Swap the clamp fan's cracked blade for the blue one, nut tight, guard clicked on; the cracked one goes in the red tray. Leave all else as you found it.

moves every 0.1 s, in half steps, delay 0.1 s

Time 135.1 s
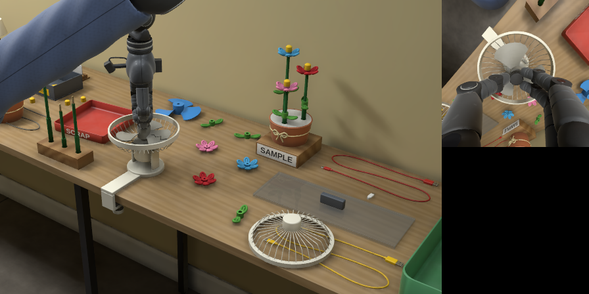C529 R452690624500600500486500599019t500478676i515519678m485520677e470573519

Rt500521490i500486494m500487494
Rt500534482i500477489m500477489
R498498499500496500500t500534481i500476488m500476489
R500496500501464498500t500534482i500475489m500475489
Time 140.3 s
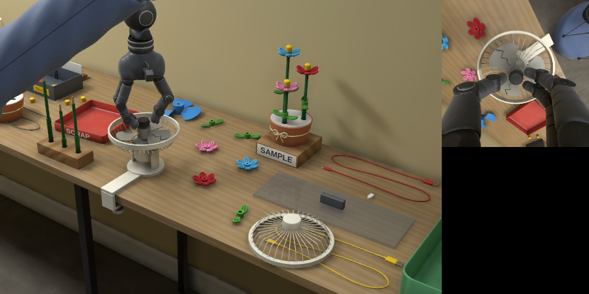C529 R452690624500600500402500481031t500472676i515526678m485526678e466568520

R496498499500594500500
R499496497500596500500
R499496497500598500500
R497496497500598500500
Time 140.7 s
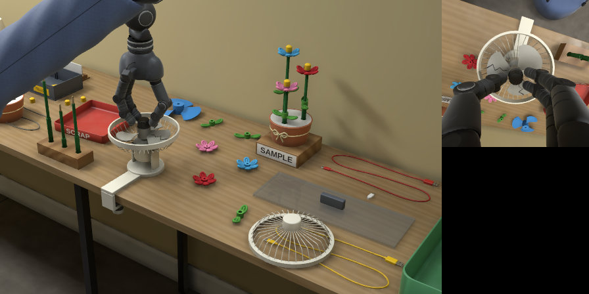C529 R452690624500600500412500548031t500472676i515526678m485526678e467569520

R496498499500600500500e513518500
R497498497500598500500
R496496499500590500500t500505500i500495500m500495500
R496496499500560500500t500510500m500490500
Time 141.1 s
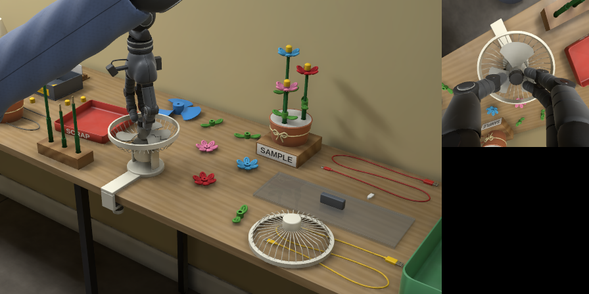C529 R452690624500600500465500594031t500472676i515526678m485526678e469573519

R498496499498530499500t500505500i500495500m500495500
Rt500499500i500495500m500495500
R498498499500502500500i500495500m500500499
Rt500509497i500495498m500494498
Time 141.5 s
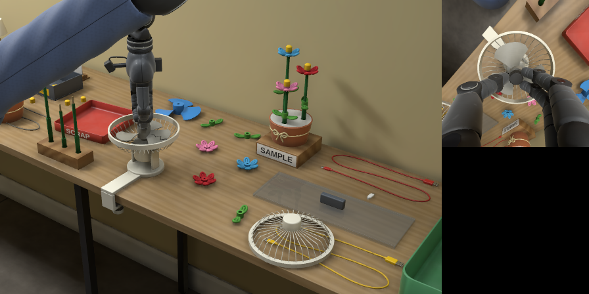C529 R452690624500600500485500599021t500476677i515520678m485520678e470574520

Rt500524491i500486494m500484494
Rt500535483i500476489m500474489
Rt500534482i500475488m500474488
R498496499500476500500t500527487i500479491m500479491
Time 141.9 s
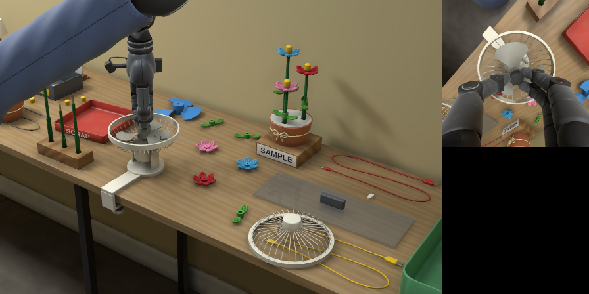C529 R452690624500600500485500599015t500480676i515518677m485517677e470574520

R498494499500436500500t500529485i500478490m500478490
R497494501500408500500t500533482i500475488m500474488
R497494501501402498500
R497494501500400500500e489482502
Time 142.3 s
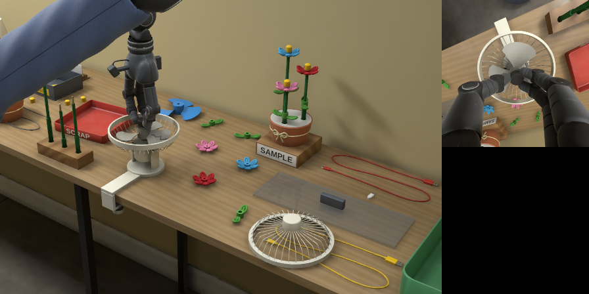C529 R452690624500600500442500582015t500480676i515518677m485517677e469573520

R497494501500400500500
R496494501500400500500
R496494501502400501500e487482502
R496494501500400500500
